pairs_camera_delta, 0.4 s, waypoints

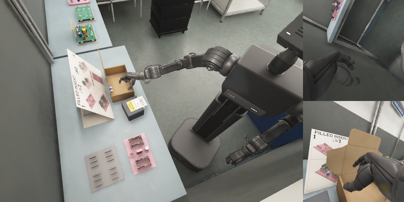R -165 -97 990, -59 68 44, -80 -57 -18, 35, tips 12 7 105, 13 71 105, 5 37 62, -9 34 56, -18 33 50. L 498 371 1006, 7 70 71, 97 -23 13, 28, tips 12 -19 105, 19 -59 105, 6 -60 105, -8 -33 55, -18 -33 50. Base. Camera 1839, 7 -50 -86

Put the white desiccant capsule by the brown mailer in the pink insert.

R: position x=-60 y=-38 z=+88 rotation rx=-7.4 ry=+24.2 rz=+15.2 grip=+1 thumb thumb_x=+0 thumb_y=+0 thumb_z=+0 middle middle_x=+0 middle_y=+0 middle_z=+0 ring ring_x=+0 ring_y=+0 ring_z=+0 little little_x=+1 little_y=+1 little_z=+0 | L: position x=+0 y=+0 z=+0 rotation rx=+0.1 ry=+0.0 rz=+0.0 grip=-1 thumb thumb_x=+0 thumb_y=+0 thumb_z=+0 index index_x=+0 index_y=+0 index_z=+0 ring ring_x=+0 ring_y=+0 ring_z=+0 little little_x=+0 little_y=+0 little_z=-1 | base forward=+0 left=+0 turn_left=+0.0
